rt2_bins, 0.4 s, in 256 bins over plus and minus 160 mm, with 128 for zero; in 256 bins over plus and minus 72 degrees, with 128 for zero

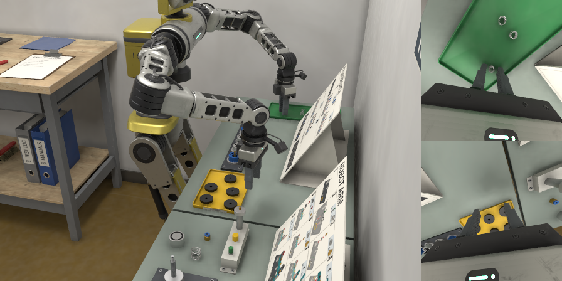R 353 -371 93, 0 0 -100, -23 -97 0, 52. L 396 251 24, 0 0 -100, 45 -89 0, 24. Base. Camera 476 -1458 821, -19 85 -48, 98 21 -1

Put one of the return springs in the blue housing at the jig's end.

0 128 128 128 128 128 128 134 128 128 128 128 128 128 235 128 128 128
